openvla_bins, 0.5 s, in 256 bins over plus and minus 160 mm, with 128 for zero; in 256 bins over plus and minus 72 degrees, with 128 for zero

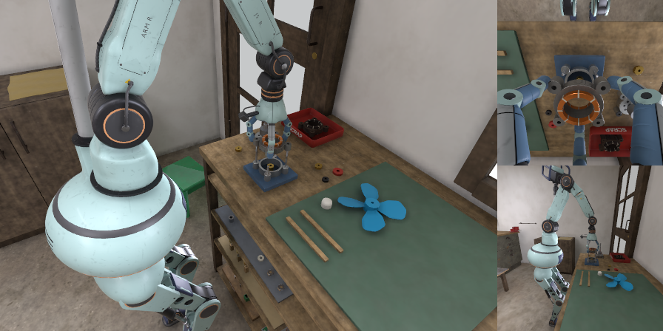R 61 -69 928, -1 77 63, -2 -63 77, 94, tips 0 -57 147, 47 25 147, -48 26 147. Base. Camera 666, 1 -77 -63

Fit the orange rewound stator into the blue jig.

127 134 133 127 128 128 143 128 128 128 128 128 128 127 127 128 128 128 128
